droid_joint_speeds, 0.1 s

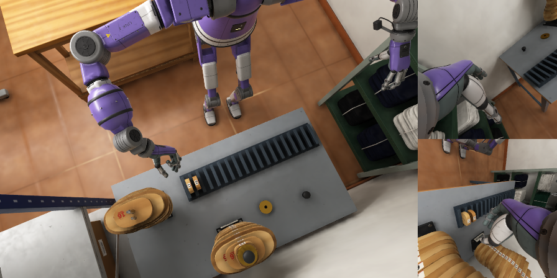R joints 75 84 -73 95 -58 45 33, 481 -391 214, 78 2 -63, -36 83 -42, 25, tips 15 27 124, 24 67 125, 6 67 126, -10 40 66. L joints 91 109 -74 125 81 -50 21, 366 428 323, 0 0 -100, -100 0 0, 96, tips 15 12 123, 21 -106 124, 4 -106 125, -13 -107 122. Torso joints 478. Base. Camera 630 -283 1187, -23 6 -97, 28 96 0

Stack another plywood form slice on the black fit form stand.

[-0.06, -0.31, -0.04, -0.33, 0.17, 0.04, 0.41, 0.74, 0.000, 0.000, 0.000, 0.000, 0.000, 0.000, 0.000, 0.000, 0.000, 0.000, 0.000, 0.000, 0.00, 0.00, 0.00, 0.00, 0.00, 0.00, 0.00, 0.00, 0.000, 0.000, 0.000, 0.000, 0.000, 0.000, 0.000, 0.000, 0.000, 0.000, 0.000, 0.000, 0.000, 0.000, 0.000, 0.00]
